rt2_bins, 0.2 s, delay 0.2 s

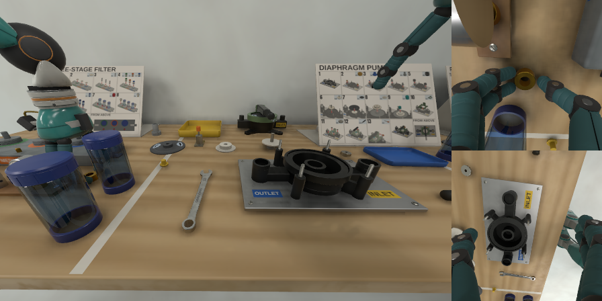R 433 -299 209, 1 0 -100, -99 -17 -1, 126, tips 0 -75 146, 12 74 147, -12 74 147. L 493 313 19, 0 -1 -100, 100 -1 0, 27, tips 0 22 146, 12 -22 147, -12 -22 147. Base. Head 0 25. Camera 200 0 210, 91 0 -42, 0 -100 0

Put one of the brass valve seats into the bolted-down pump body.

0 128 128 128 128 128 128 0 128 128 128 128 128 128 128 128 128 128 128 128 128 128 128 244 128 128 128 128 128 128 128 128 128 128 128 128 128 128
